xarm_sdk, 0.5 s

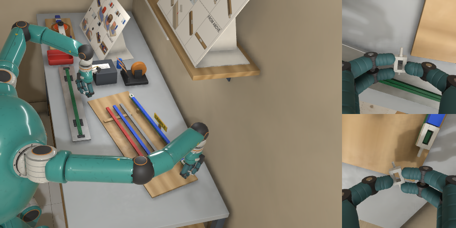R 643 -355 39, 0 -1 -100, 94 33 0, 10, tips 0 -17 129, 12 11 131, -12 10 131. L 472 290 39, -1 0 -100, 11 -99 0, 12, tips 0 16 129, 12 -13 131, -12 -13 131. Base. Camera -171 -1181 1310, 48 60 -64, 84 -53 13
right.set_servo_cartesian([643.3, -354.8, 39.3, -179.9, 0.5, 109.5])
right.set_gripper_position(67)
right.move_thumb(0.0, -16.5, 129.4)
right.move_index(11.5, 11.5, 130.8)
right.move_middle(-11.5, 9.6, 130.8)
left.set_servo_cartesian([472.4, 290.5, 38.5, -179.9, 0.5, 6.4])
left.set_gripper_position(83)
left.move_thumb(0.0, 16.3, 128.8)
left.move_index(11.5, -13.2, 130.9)
left.move_middle(-11.5, -13.0, 130.6)
base.move(0.0, 0.0, 0.0)

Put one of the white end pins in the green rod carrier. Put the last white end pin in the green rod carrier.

right.set_servo_cartesian([587.0, -278.9, 61.0, -180.1, 0.7, 101.7])
right.set_gripper_position(0)
right.move_thumb(0.0, -13.3, 127.7)
right.move_index(11.5, 7.9, 129.1)
right.move_middle(-11.5, 7.0, 129.7)
left.set_servo_cartesian([453.4, 377.6, 39.0, -180.0, 0.4, 31.7])
left.set_gripper_position(0)
left.move_thumb(0.0, 12.8, 127.0)
left.move_index(11.5, -10.6, 129.6)
left.move_middle(-11.5, -10.6, 129.5)
base.move(0.1, -0.1, 0.0)
